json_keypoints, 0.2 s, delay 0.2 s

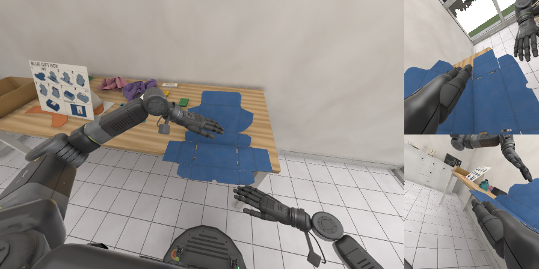R 252 -147 754, -1 51 -86, 42 78 46, 29, tips 55 104 74, 26 143 97, 4 153 102, -18 144 97, -40 123 85. L 446 95 934, 2 -8 -100, -34 94 -8, 30, tips 56 -104 74, 26 -144 97, 5 -153 102, -18 -145 97, -40 -120 89. Base. Head 10 45. Camera 99 13 1358, 66 12 -74, 17 -99 -1
{"right": {"points": [253.7, -208.1, 857.2, 241.9, -166.1, 742.8, 262.7, -127.6, 765.4], "thumb": [55.1, 103.9, 74.1], "index": [26.3, 143.0, 96.6], "middle": [4.2, 153.2, 102.0], "ring": [-17.6, 144.4, 97.3], "little": [-40.2, 123.1, 84.9]}, "left": {"points": [443.6, 104.4, 1053.9, 437.7, 118.6, 932.3, 454.7, 72.0, 936.2], "thumb": [55.8, -103.6, 74.4], "index": [26.5, -143.7, 96.6], "middle": [4.6, -153.0, 101.9], "ring": [-17.5, -144.6, 97.0], "little": [-39.6, -120.2, 88.6]}, "base": [0.0, 0.0, 0.000], "head": [0.168, 0.781]}

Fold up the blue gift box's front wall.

{"right": {"points": [234.3, -113.4, 801.0, 241.8, -57.3, 692.4, 257.2, -21.8, 722.9], "thumb": [55.3, 103.8, 74.2], "index": [26.2, 143.0, 96.6], "middle": [4.7, 153.4, 101.7]}, "left": {"points": [444.2, 104.3, 1053.4, 438.1, 118.3, 931.8, 455.1, 72.2, 935.7], "thumb": [55.7, -103.3, 74.9], "index": [27.3, -143.6, 96.8], "middle": [4.7, -152.6, 102.4], "ring": [-18.3, -144.7, 97.5], "little": [-40.2, -122.7, 85.3]}, "base": [0.0, 0.1, 0.000], "head": [0.165, 0.780]}
